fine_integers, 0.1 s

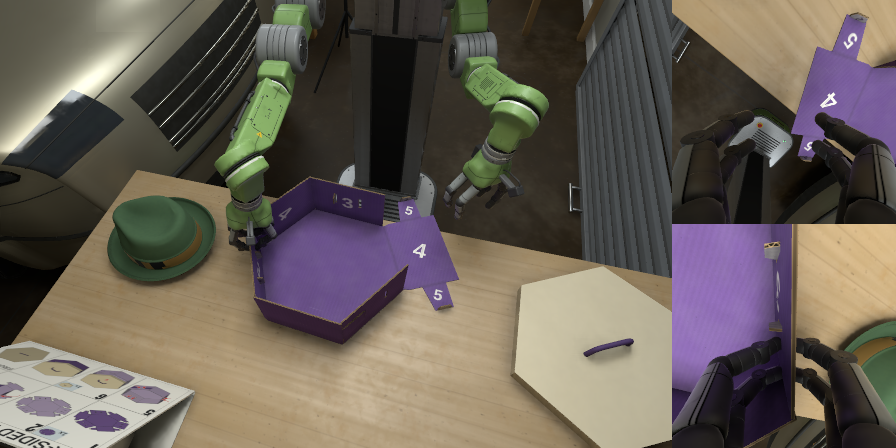R 648 -180 86, 6 -14 -99, 46 -88 15, 0, tips 19 -8 142, 18 8 142, -18 8 141, -18 -8 141. L 453 280 119, 9 -11 -99, 64 -76 14, 67, tips 18 42 147, 18 -41 147, -18 -42 146, -18 42 146. Base. Camera 1042 181 868, -52 -20 -83, -27 96 -6
64760,-18030,8620,29050,7104,419,0,1872,-785,14192,1842,813,14209,-1842,775,14089,-1842,-765,14078,45308,28031,11935,28251,10267,710,6741,1831,4196,14663,1842,-4145,14685,-1842,-4182,14624,-1842,4227,14640,0,0,0

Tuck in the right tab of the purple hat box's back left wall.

67651,-17382,8720,28327,9603,722,0,1870,817,13291,1842,-1587,12910,-1842,-2615,11391,-1842,2634,11378,45329,28058,12017,28246,10267,699,6776,1831,4214,14663,1842,-4178,14687,-1842,-4195,14610,-1842,4173,14623,-3,19,2
